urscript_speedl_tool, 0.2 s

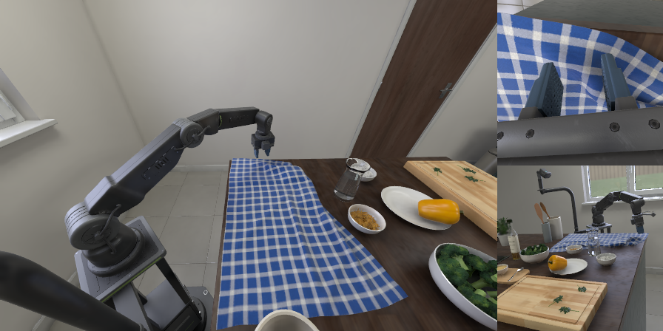R 64 432 691, -1 99 15, 96 -3 28, 44. Camera 492, 0 59 81, 100 0 0

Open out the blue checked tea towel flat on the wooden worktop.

speedl(in_tool([0.000, 0.132, 0.027, -0.19, 0.38, 1.26]), a=5)
rq_move(135)
